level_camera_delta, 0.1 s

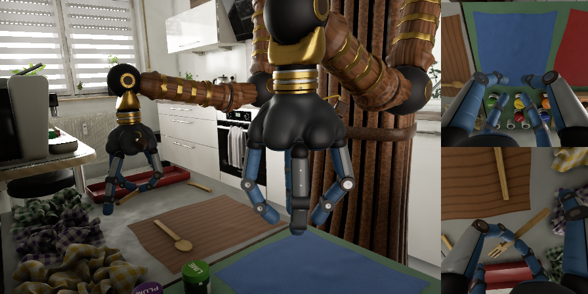R -232 272 744, 0 100 0, -96 0 29, 8, tips 0 -14 162, 122 0 174, 0 13 162, -130 0 170. L 101 201 420, 0 100 0, 99 0 -15, 44, tips 0 32 179, 31 0 179, 0 -32 179, -32 0 179. Base. Camera 1100, -1 22 98, 100 5 0

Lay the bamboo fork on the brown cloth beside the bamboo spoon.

R514501488500487499492t500502498i500500500m500496497r498500498 L500500500500500500499t500500500i500500500m500500500r500500500
